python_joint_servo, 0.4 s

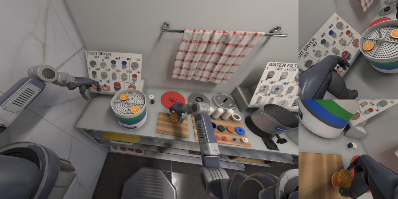R joints 28 18 -33 92 30 -74 -39, 508 -137 873, 6 -4 -100, 72 69 2, 34, tips 16 11 125, 15 77 125, 6 43 65, -10 41 59, -22 41 53. L joints 80 81 -81 90 93 -64 -20, 498 382 1052, 0 0 -100, -90 44 0, 69, tips 15 -5 124, 24 -88 125, 6 -89 125, -10 -40 66, -21 -39 59. Torso joints 644. Base. Head 5 50. Camera 110 8 1500, 64 6 -77, 9 -100 0
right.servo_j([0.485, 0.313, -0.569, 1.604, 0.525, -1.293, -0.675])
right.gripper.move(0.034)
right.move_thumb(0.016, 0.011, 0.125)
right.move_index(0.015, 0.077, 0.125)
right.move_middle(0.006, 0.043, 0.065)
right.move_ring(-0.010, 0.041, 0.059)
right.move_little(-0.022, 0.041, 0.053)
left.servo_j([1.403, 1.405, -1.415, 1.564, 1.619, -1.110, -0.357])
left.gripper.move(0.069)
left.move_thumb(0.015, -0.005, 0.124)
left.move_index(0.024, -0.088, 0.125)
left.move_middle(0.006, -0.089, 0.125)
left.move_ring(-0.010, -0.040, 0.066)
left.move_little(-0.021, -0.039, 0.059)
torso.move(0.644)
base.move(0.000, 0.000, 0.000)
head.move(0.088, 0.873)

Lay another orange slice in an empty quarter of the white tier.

right.servo_j([0.454, 0.503, -0.577, 1.745, 0.583, -1.534, -0.474])
right.gripper.move(0.019)
right.move_thumb(0.016, 0.019, 0.124)
right.move_index(0.016, 0.070, 0.125)
right.move_middle(0.006, 0.044, 0.064)
right.move_ring(-0.010, 0.042, 0.058)
right.move_little(-0.021, 0.041, 0.052)
left.servo_j([1.403, 1.406, -1.414, 1.563, 1.621, -1.111, -0.357])
left.move_index(0.024, -0.089, 0.125)
left.move_ring(-0.010, -0.040, 0.065)
head.move(0.090, 0.870)
